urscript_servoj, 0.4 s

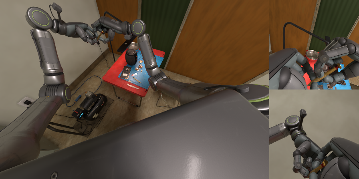R joints 43 9 104 63 -68 -12, 696 2 360, 24 71 -66, 46 51 72, 1, tips 21 41 128, 23 66 130, 8 54 74, -13 52 67, -26 50 61. L joints 55 11 91 58 -98 37, 694 7 338, -34 -63 -69, -91 41 8, 0, tips 21 -43 127, 23 -65 129, 7 -54 74, -12 -51 67, -26 -50 60. Torso joints 380. Camera 120 -23 654, 49 -18 -85, -33 -94 0
servoj([0.7573, 0.1509, 1.8150, 1.0950, -1.1938, -0.2118]) # right
rq_move(253) # right
set_thumb([0.021, 0.041, 0.128]) # right
set_index([0.023, 0.066, 0.130]) # right
set_middle([0.008, 0.054, 0.074]) # right
set_ring([-0.013, 0.052, 0.067]) # right
set_little([-0.026, 0.050, 0.061]) # right
servoj([0.9646, 0.1838, 1.5833, 1.0107, -1.7076, 0.6427]) # left
rq_move(255) # left
set_thumb([0.021, -0.043, 0.127]) # left
set_index([0.023, -0.065, 0.129]) # left
set_middle([0.007, -0.054, 0.074]) # left
set_ring([-0.012, -0.051, 0.067]) # left
set_little([-0.026, -0.050, 0.060]) # left
set_torso([0.380])

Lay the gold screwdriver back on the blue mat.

rq_move(223) # right
set_thumb([0.020, 0.034, 0.128]) # right
set_index([0.021, 0.078, 0.129]) # right
set_middle([0.008, 0.053, 0.082]) # right
set_ring([-0.012, 0.048, 0.074]) # right
set_little([-0.025, 0.047, 0.066]) # right
servoj([0.9645, 0.1839, 1.5843, 1.0107, -1.7076, 0.6426]) # left
rq_move(254) # left
set_thumb([0.022, -0.049, 0.124]) # left
set_index([0.023, -0.059, 0.126]) # left
set_middle([0.008, -0.053, 0.075]) # left
